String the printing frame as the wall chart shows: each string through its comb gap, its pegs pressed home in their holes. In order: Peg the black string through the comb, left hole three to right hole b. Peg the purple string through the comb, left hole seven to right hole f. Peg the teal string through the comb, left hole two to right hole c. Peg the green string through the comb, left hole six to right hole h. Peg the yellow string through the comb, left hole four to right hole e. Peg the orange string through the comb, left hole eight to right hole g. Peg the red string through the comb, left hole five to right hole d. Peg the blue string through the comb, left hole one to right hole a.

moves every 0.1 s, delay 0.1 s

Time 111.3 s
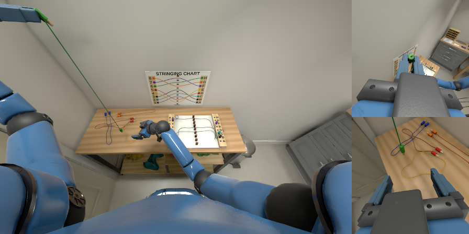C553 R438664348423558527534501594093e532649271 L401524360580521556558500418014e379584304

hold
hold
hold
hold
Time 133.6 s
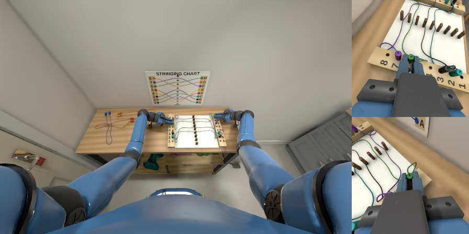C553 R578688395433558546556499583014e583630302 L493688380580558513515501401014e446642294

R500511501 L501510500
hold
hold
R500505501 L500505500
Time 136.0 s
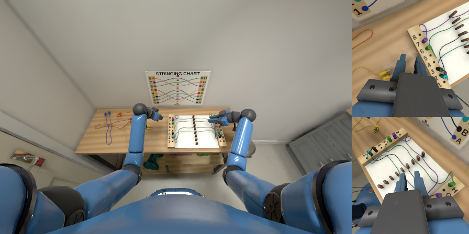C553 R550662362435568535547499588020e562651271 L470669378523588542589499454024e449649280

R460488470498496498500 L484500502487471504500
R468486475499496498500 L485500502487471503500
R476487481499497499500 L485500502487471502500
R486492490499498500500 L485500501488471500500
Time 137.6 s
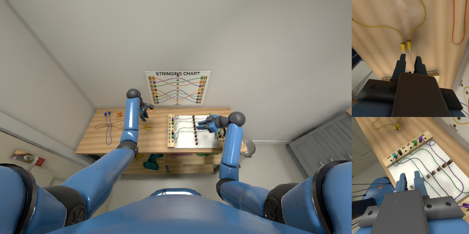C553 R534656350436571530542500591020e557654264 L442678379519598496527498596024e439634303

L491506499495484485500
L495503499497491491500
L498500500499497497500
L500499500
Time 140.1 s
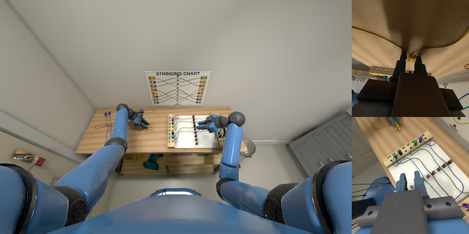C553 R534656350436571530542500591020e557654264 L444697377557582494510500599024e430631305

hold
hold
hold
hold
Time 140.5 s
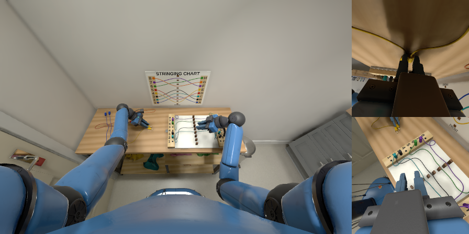C553 R534656350436571530542500591020e557654264 L444697377557582494510500599014e430631305

hold
hold
R496499501500500500540 L501487500500501501500
R491498502500499501540 L501470500500504501500
R487498502501499501540 L500457501499509496500
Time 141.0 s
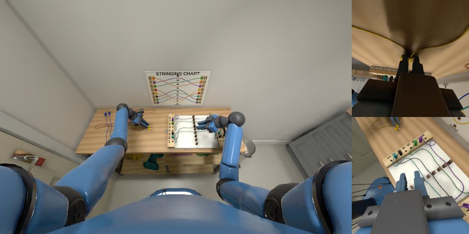C553 R533656350435570530542500591020e557654264 L445693377556583494512500599014e431632304

R484498502501500501540 L500453502498513492500
R483498502500499501540 L499458510503516498500
R483498503500499502540 L500467517509516506500
R483498504501499502540 L502477517513513515500
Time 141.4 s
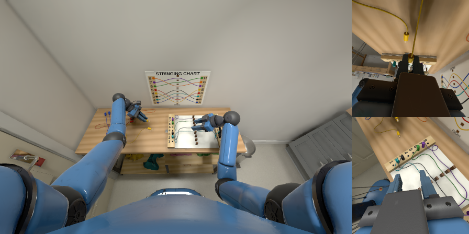C553 R525655351433569529540500592066e556653265 L445673381554582485534495594014e430624312

R483499503501499502528 L503485514516509522500
R483499502 L504487509517507526500
R482500501501499502500 L504486504516506526500
R482500502 L503485499516506526500
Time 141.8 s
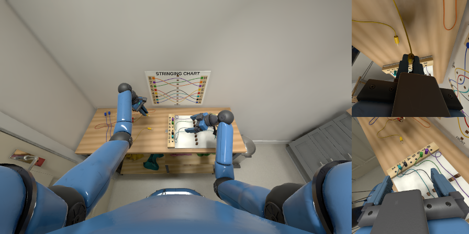C553 R518655353432567529539500592094e554653265 L446668385524597500548488587014e440631307

R483501503501499501500 L502484495515507527500
R483501503501499502500 L502480490514508527500
R483501503 L501474486513509527500
R482502502500500502500 L500466481513511526500
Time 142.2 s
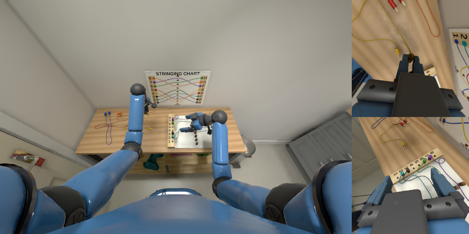C553 R510656354430565529538500593094e552653266 L447659382486596523562490578014e450639296

R482502502501499502500 L499458479513515523500
R483503502 L499454483510521516500
R483503503501499501500 L498453490508527510500
R483504503501499502500 L498454495508529506500
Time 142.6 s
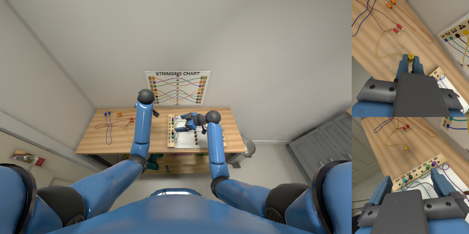C553 R502657356428563528537500593094e551653267 L447640375470583547582498557014e453644288

R483504503 L498456498509529504500
R483505503501500501500 L499456499511529503500
R483505502501499502500 L499456498512529502500
R484505502 L499456497513528501500
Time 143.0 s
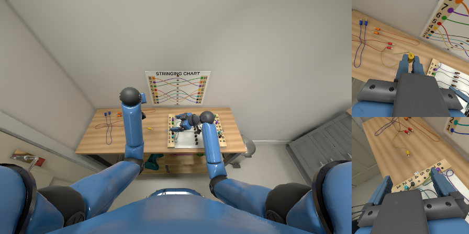C553 R495659357426561529536500593094e549653267 L446620373491572568599498515014e447644289

R484505503500499502500 L499456498514527500500
R484506502 L499457499513526498500
R484506502501500501500 L500459498512525497500
R486506503501500501500 L499458498511524497500
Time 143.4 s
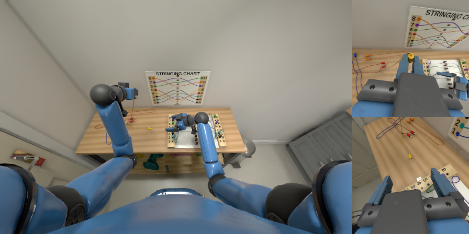C553 R487662358424559528535500594094e548653268 L446601372522557579596499474014e436640295

R487506502501499501500 L499456498509524497500
R489504502 L499451498508525496500
R492503501500500501500 L499445498508524494500
R496502500 L498438499508522493500
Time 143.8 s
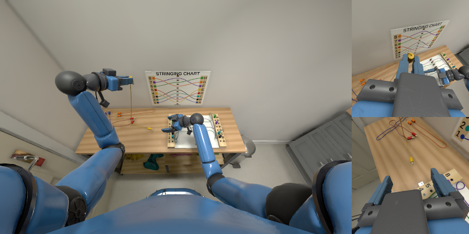C553 R482664359423558528534500594094e546652269 L445577371557542570578500437014e421627306

L498433499509520491500
R500500500 L499431499509515491500
L500433499507509492500
L500439499505505494500
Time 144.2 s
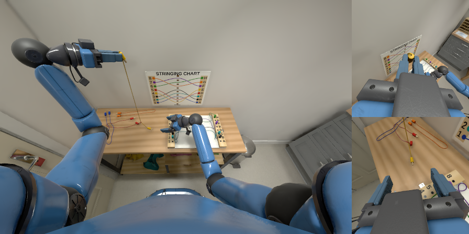C553 R481665359423558528534500594094e547652268 L444551371575528559562501421014e410608316

L500446499503503496500
L501454499502502497500
L501463498501501498500
L500479499
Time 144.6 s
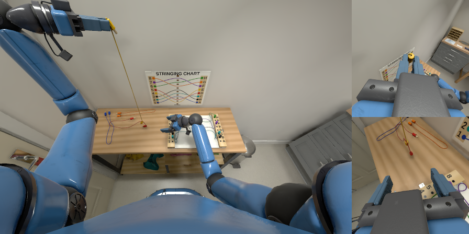C553 R481664359423558528534500594094e546652269 L444528370580522557558500418014e405592322

hold
L500499500
hold
hold
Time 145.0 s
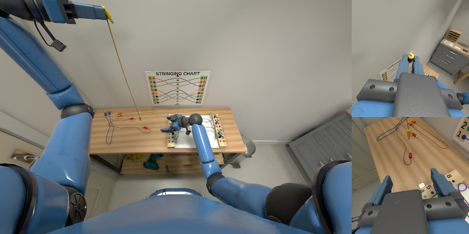C553 R481664359423558528534500594094e546652268 L444525370580521557558500419014e405590322

hold
hold
hold
hold
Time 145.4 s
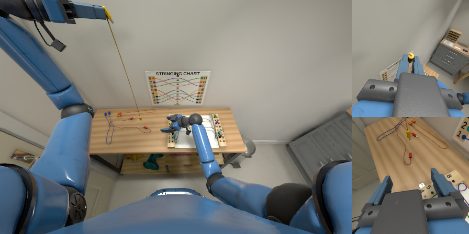C553 R481664359423558528534500594094e546652269 L444525370580521557558500419014e405590322

hold
hold
hold
hold
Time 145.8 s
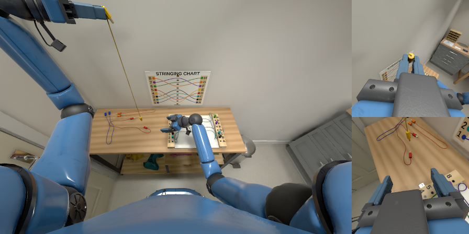C553 R481664359423558528534500594094e546652268 L444525370580521557558500419014e405590322

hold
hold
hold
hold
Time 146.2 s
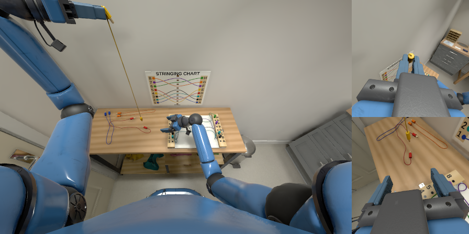C553 R481664359423558528534500594094e546652269 L444525370580521557558500419014e405590322

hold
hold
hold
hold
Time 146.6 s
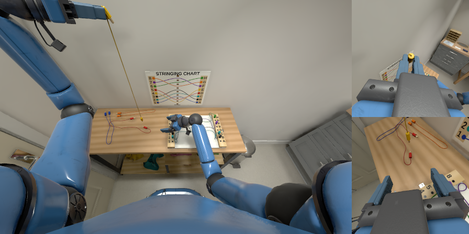C553 R481664359423558528534500594094e546652269 L444525370580521557558500419014e405590322

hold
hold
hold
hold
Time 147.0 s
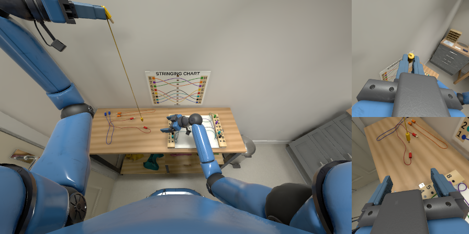C553 R481664359423558528534500594094e546652269 L444525370580521557558500419014e405590322

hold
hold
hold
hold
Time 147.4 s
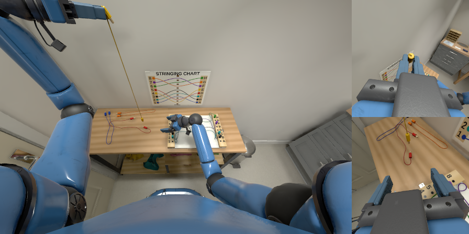C553 R481664359423558528534500594094e546652269 L444525370580521557558500419014e405590322

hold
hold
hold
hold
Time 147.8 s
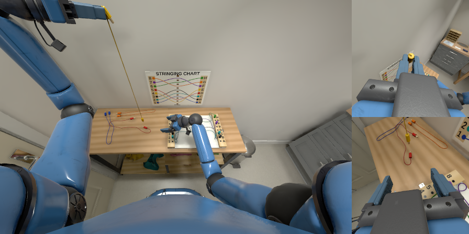C553 R481664359423558528534500594094e546652269 L444525370580521557558500419014e405590322

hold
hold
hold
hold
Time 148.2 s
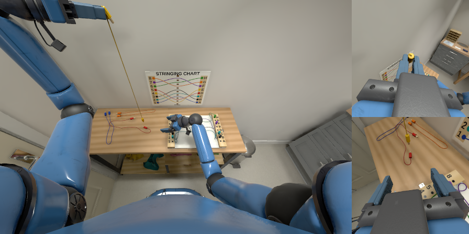C553 R481664359423558528534500594094e546652269 L444525370580521557558500419014e405590322

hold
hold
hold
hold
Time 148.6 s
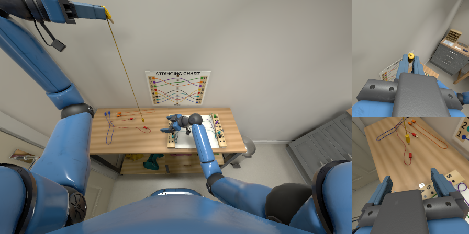C553 R481664359423558528534500594094e546652269 L444525370580521557558500419014e405590322

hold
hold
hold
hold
